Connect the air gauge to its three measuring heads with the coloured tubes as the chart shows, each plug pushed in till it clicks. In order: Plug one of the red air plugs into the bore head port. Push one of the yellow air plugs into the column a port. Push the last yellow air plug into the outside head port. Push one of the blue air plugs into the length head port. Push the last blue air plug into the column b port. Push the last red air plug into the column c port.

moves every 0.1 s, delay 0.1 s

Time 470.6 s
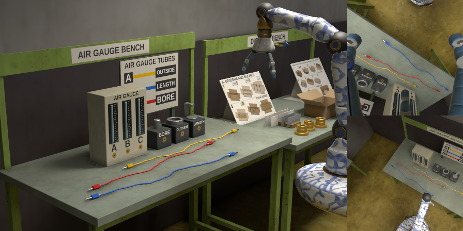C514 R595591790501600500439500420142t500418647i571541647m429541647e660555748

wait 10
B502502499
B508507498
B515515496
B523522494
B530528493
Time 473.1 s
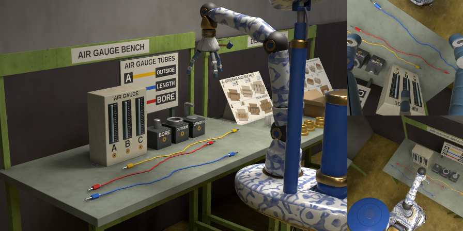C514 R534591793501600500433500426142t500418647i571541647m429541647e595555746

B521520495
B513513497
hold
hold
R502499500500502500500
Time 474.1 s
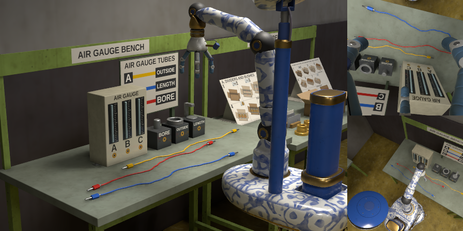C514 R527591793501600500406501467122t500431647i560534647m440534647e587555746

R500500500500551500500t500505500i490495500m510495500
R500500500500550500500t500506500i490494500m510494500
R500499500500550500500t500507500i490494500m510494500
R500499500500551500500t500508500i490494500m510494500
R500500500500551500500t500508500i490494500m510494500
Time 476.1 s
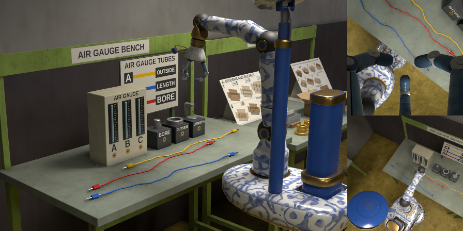C514 R516602793476597499552514585035t500473632i521513632m479513632e593554741

R469508498500495520500t500501500
R470506500501497520500i501500500m499500500
R470505501501499520500
R472504505502502520500
R473504511503504520500
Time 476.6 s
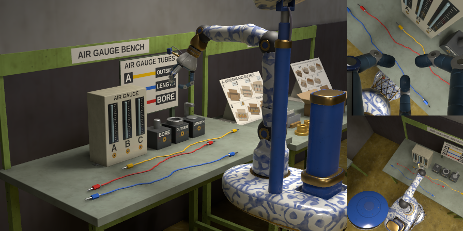C514 R499605793444583499541529586035t500474633i522513633m478513633e595554739

R476505517503506519500
R478507522504509518500
R480510528504512516500
R483514534504514514500
R488520539504516511500
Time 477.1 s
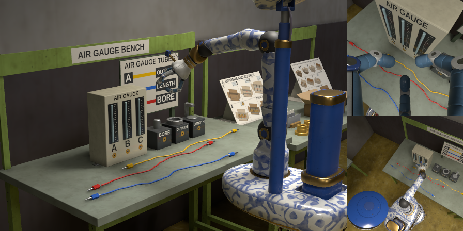C514 R487610806424563515546537580035t500474633i522513633m478513633e593554741

R493524542505518508500
R500528542504519504500
R506531540504520501500
R512533538504520498500
R517533536503519496500
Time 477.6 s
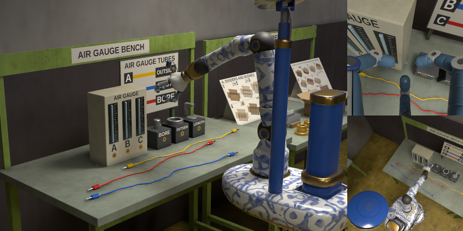C514 R489625828431557544569535563035t500474632i522513633m478513633e586555748

R520533534502519495500
R521532533502519494500e472506502
R522529530502517493500e461508492
R521526526502516492500e454512485
R524525525501516491500e448517481
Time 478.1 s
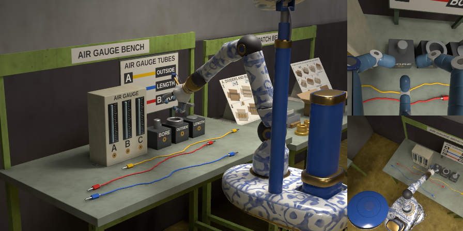C514 R501641845454562563588525539035t500474632i522513633m477513633e571559749

R525525524501517490500e441525478
R527525522501517489500
R528525519500516488500
R528524515499516487500
R528524512498515486500
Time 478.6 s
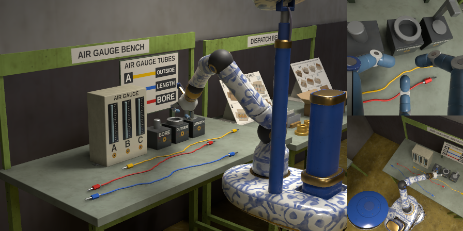C514 R517654856486569572599507512035t500474632i522513633m477513633e541576739

R528523508498515486500
R530523504497514486500
R529522500495514486500
R529522497494513486500
R528523497494513486500
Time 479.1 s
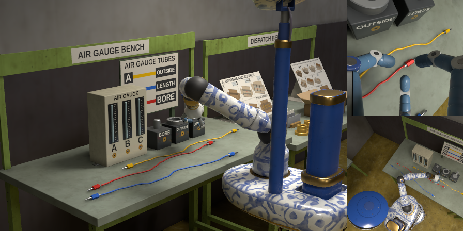C514 R533666857521572566598483488035t500474632i522513633m478513633e523600738

R527525497494513486500
R521530502495512488500
R512533509498510492500
R505530512500507495500
R501521510
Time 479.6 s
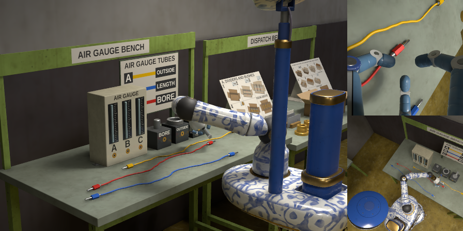C514 R543681859546570555589464471035t500474632i522513633m478513633e516621746

R499511506500501499500
hold
hold
hold
hold
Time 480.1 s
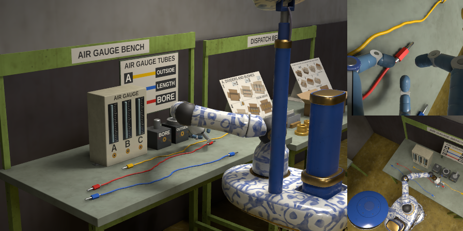C514 R543683861547569554588464470035t500474632i522513633m478513633e516624748

R500500500
R501501501
R505503505
R508507509501500501500
R511513512
R510516511
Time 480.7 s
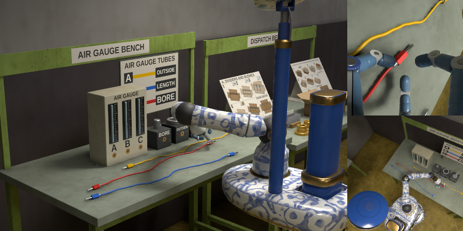C514 R546687864547569555588465469035t500474632i522513633m478513633e516625751

R507514508500499500500
R503510503
R501505501
R500503500
hold
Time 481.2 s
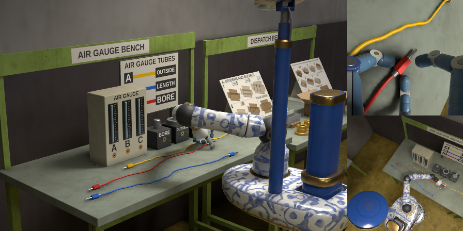C514 R547692866546569555589465470035t500474632i522513633m478513633e517627754

hold
R500501500t500501500i499499500m501499500
R500502500t500505500i495498500m504498500
hold
R501502500i495498500m504497500
R501502500t500503500i495497500m504497500
Rt500503500i496497500m504497500
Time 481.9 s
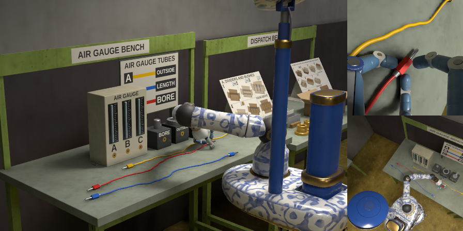C514 R547692866546570555589465470026t500479632i517511633m482511633e517627754

Rt500503500i496497500m504497500
Rt500504500i495497500m504497500
Rt500504500i495497500m504497500
Rt500499500i495497500m500499500
Ri495497500
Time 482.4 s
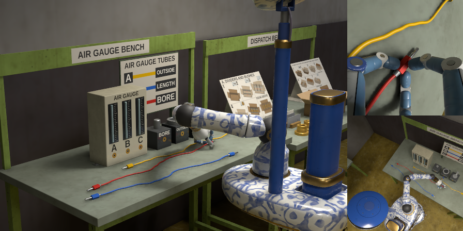C514 R547692866546570555589465470014t500483633i511506633m487509634e517627754

Ri495497500
Rt500501500i499500499m501499499
Rt500504499i497498497m504497498
Rt500505498i495497496m506496497
Ri495497496m506496496
R500500500i495497497
R500496500t500505497i495497497m507495495
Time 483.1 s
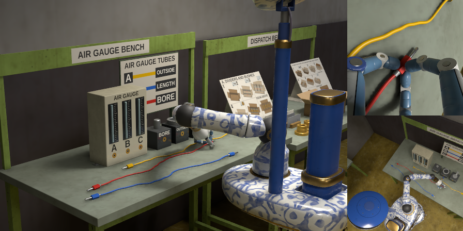C514 R547692866546569555589465470012t500482633i507504631m487509633e516627753

R500490500i495497497m508494494
R500479499501497500500i497499499m507495495
R499472498501493500500i498499499
R496473496501488499500
R494480495501484499500i498499500
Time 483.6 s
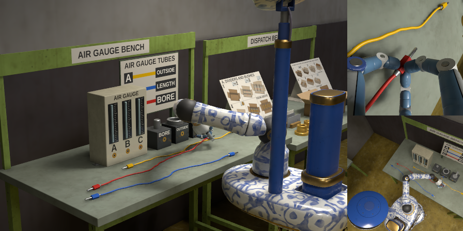C514 R546682865541569560591465479011t500482633i506503631m486508633e518618750

R493486494502482499500
R493489493502481499500
R492491492502481499500i499500500m507494494
R492493492501482499500i498500500
R491495492501482500500t500506496i498499499m508493493
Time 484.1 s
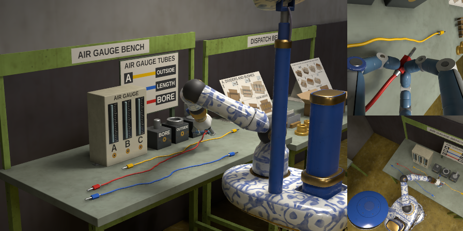C514 R541676862519566572592463509011t500483633i506503631m486509633e526596746

R489496491501482500500i497499498m509493492
R488496490502481500500t500507495
R486497489502481500500i497499499
R485497489502481500500m509492492
R483499488501481500500
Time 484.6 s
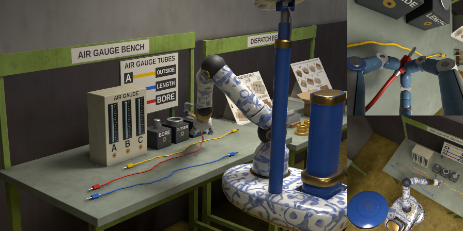C514 R534675857494564577584461538011t500483633i506504631m487509633e545575754

R482500488501481501500
R482501488501481501500
R481502487501481501500
R480504486501481501500
R479505485501481501500
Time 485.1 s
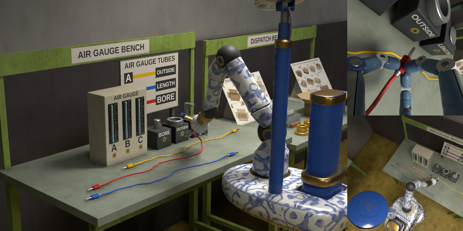C514 R523676850468562572567460563011t500483633i506504632m487509633e558569762

R478507484501481501500
R477509484501481501500
R476511485500482500500
R477513489500485500500
R478514493500488501500
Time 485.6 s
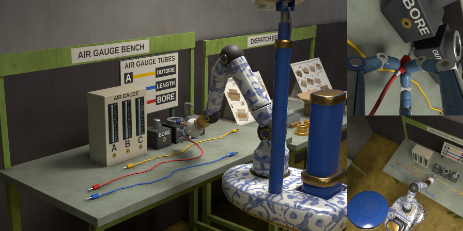C514 R510680841447560560544459580011t500483633i506504632m487509633e560570769

R483511499t500506496i498499500m508492492
R490507504t500507495m509491491
R496503504t500506496m508492492
Rt500505496i499500500m507493493
hold
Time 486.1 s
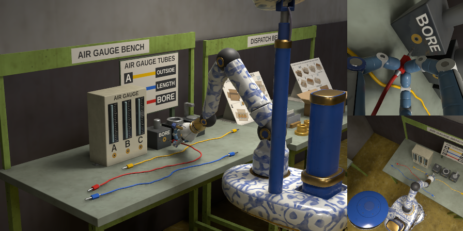C514 R504683842443560556540460583011t500483633i506504632m487509633e558574772

R501500500500499500500
R500500500
hold
hold
hold
R497499500501502501500
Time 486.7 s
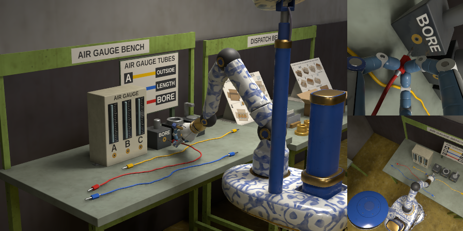C514 R504683842442560556539460583011t500483632i506504632m487509633e558574773

R493499499501504502500
R491500499502504502500
R492500499502504501500
R494500500501502501500
R496500502
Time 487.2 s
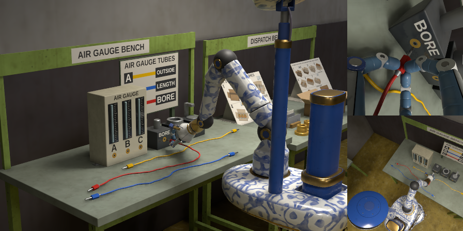C514 R501683842444557561545459580011t500483632i506504632m487509633e554575770

R497500504
R497499503
R496499502
R496499503
R496500503502500501500
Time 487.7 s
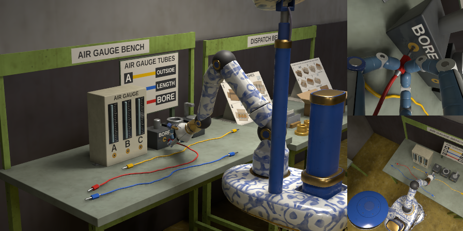C514 R499683843444556561545459580011t500483632i506504632m487509633e553576771

R497500503503500503500
R497500503504500505500
R497499503505500505500
R498499502504500504500
hold
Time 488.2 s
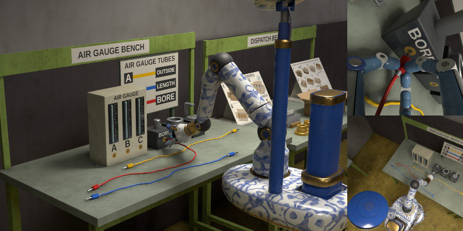C514 R497683845441549564547457577011t500482632i506504632m487509633e551579773

Rt500506496i499499499m508492493
Ri498499499m508491493
Rt500507496i498498498m509491492
Rt500509495i495497496m512489490
Rt500515490i486492488m519485482
R498500501t500521484i479488479m525482472
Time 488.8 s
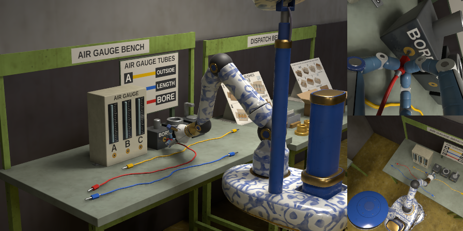C514 R497683845440548564548457577011t500482632i505504632m486509633e551579773

Rm526482471
R497499502i480488480m526482470
R495499505t500521483
R492499508i481489481
R490499509t500522482i482490483
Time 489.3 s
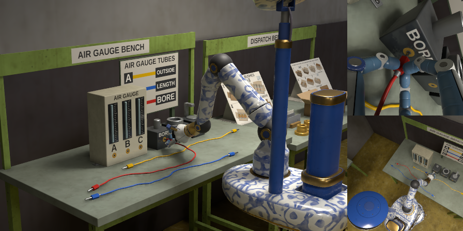C514 R496683846440548564548457577010t500482633i504502630m485508633e550580773

R490499509t500522481i483490485
R489499509i484491487
R487499510i485492489
R488499509t500522483i482489481m528485473
R491499506
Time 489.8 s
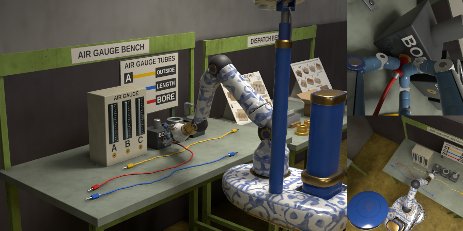C514 R493683849441549564548457577009t500482633i502502627m485507633e550581775

hold
R494499504
Ri483490484
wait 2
R497499502
R498499500
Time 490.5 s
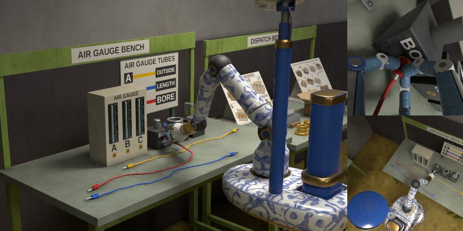C514 R493683850440549564547457577008t500483633i502502626m485508633e550581775

R500499499
R500499498
hold
Rt500521482m528484470
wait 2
R500499499500500500500t500512492i491494493m516490487
Rt500500501i499500500m501500500
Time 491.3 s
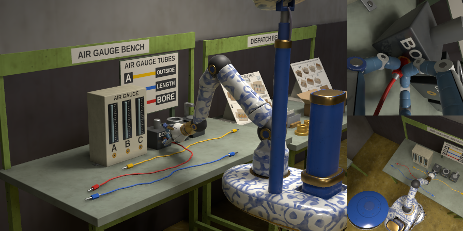C514 R493683849440548564548457577008t500483634i502502627m485508634e550581774

Rt500499500i501500500m499500500
R501499498t500498500i502501500m498501500
R502500497t500497499
R503499497t500496499i503502500m497501499
R504497497t500493499i513507503m493503499
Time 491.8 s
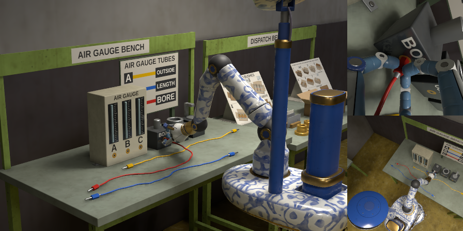C514 R494683848440548564548457577013t500480634i503503627m483510634e550580774

R505494496t500493499i517509504m490505498
R507490494i515508505m494504499
R507485492t500499499i510505503m499501499
R502479489500496499500e513484488
R494475487499492499500t500501500i503501501
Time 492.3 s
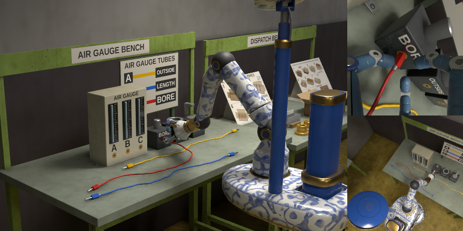C514 R496676845439548563546457578035t500474632i521512632m477514633e554575770

R490479484499487498500
R488486482499483497500
R488493482499480497500
R488497483498480497500
R488499483498480497500
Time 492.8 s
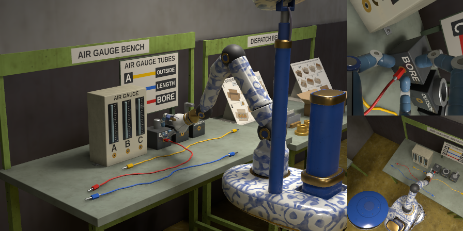C514 R490670835426553542520457588035t500474632i522512632m477513632e564569771

R487500482498480497500
R487500481499480497500
R486500481499479497500
R486500480499479497500e500505508
R486500480499480497500
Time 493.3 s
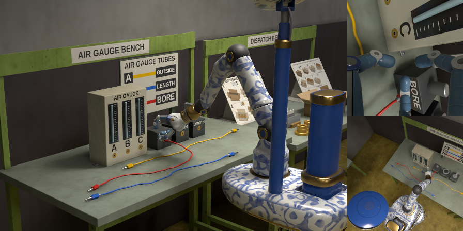C514 R482670824419557513485458590035t500474632i522512632m477513632e567570776

R485500479499480497500
R484500479500480497500
R485502479500480496500
R485502478500480496500
R485504479501481497500
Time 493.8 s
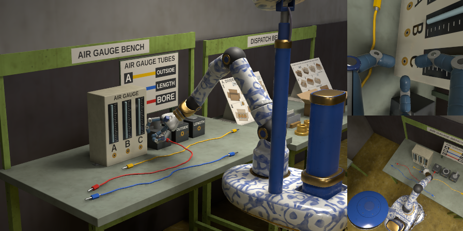C514 R475670812424563484452461578035t500474632i522512632m477513632e563574778

R484505479501481497500
R483507478501480497500
R483510477501480497500
R483512477501481498500
R483513478501481498500
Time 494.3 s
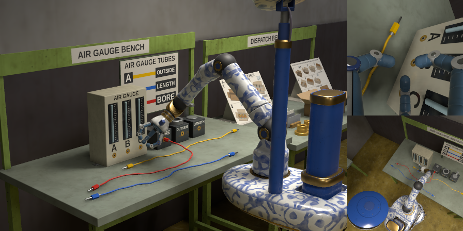C514 R466675800437567461426462555035t500474632i522512632m477513632e553582780

R484515479501483498500
R486516481502485498500
R489515485501489499500
R493513490501493499500
R497508495
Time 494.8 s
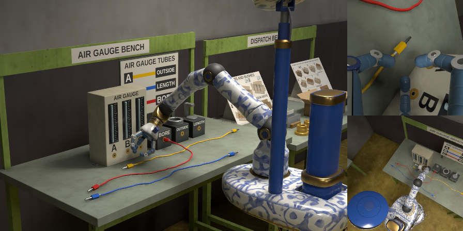C514 R460683791450569448414464535035t500474632i522512632m477513632e544592781

hold
hold
hold
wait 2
R496503495
R492508489500499500500
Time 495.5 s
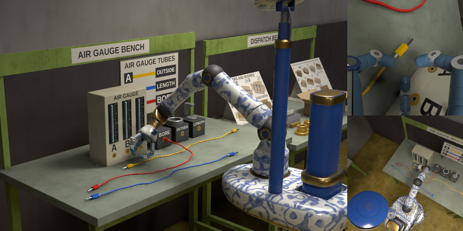C514 R460684790450570448413464535035t500474632i522512632m477513632e543592781

R489514484
R488519483500499500500
R491517488
R496512494
R499507499
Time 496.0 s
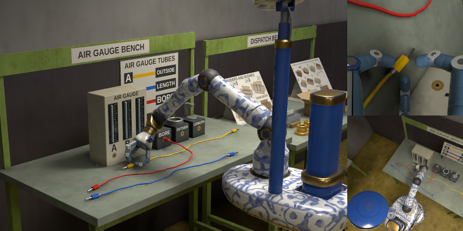C514 R455692783451570447413464533035t500474632i522512632m477513632e539597780

R500504500
hold
hold
R500503500t500504500i496498500m504498500
R500504500
Rt500504501i496498500m504498500
